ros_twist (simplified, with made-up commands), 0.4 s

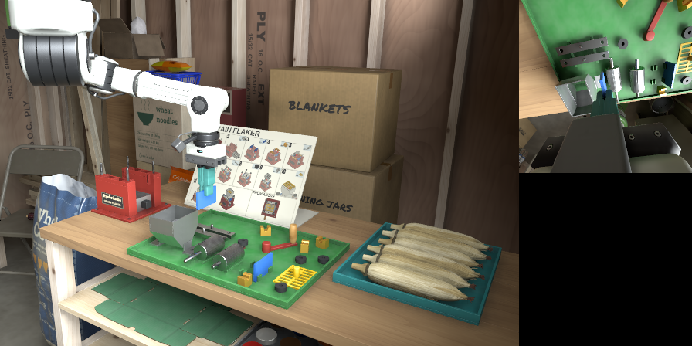R 666 -90 174, 0 0 -100, 0 -100 0, 4. Base. Camera -237 -798 544, 82 50 -27, 52 -85 2

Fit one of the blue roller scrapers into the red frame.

twist: {linear: {x: 0.059, y: 0.227, z: 0.033}, angular: {x: 0.03, y: 0.00, z: 0.00}}
gripper: {position: 0.000}
cmd_vel: {linear: {x: 0.000, y: 0.000}, angular: {z: 0.000}}
